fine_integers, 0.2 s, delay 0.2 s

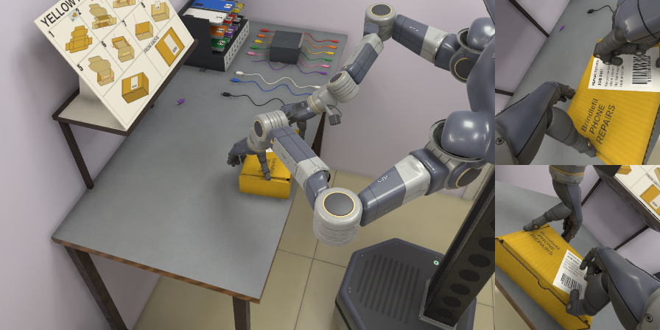R 519 79 88, 20 10 -97, 86 45 23, 25, tips 16 19 106, 16 75 107, 6 44 75, -10 41 66, -22 39 59. L 560 210 71, -14 6 -99, -91 38 15, 96, tips 15 13 123, 21 -100 125, 4 -106 125, -12 -107 122, -28 -103 103. Base. Camera 184 1000 1005, 31 -62 -73, -90 -43 -2
51949,7936,8772,15626,25693,2937,2539,1583,1911,10602,1627,7544,10711,641,4357,7453,-960,4055,6561,-2162,3925,5926,56011,20974,7125,16929,-25394,-1980,9600,1488,1277,12281,2099,-10022,12549,420,-10640,12533,-1223,-10655,12183,-2762,-10308,10293,0,0,0

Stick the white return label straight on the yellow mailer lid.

51908,7899,8967,15508,25495,3322,2557,1573,1892,10600,1613,7548,10704,642,4358,7463,-962,4061,6526,-2134,3927,5881,55809,20918,6365,16881,-25520,-1767,8635,1789,-428,12683,2186,-9013,12755,421,-10660,12530,-1214,-10606,12155,-2780,-10470,10258,6,7,-4
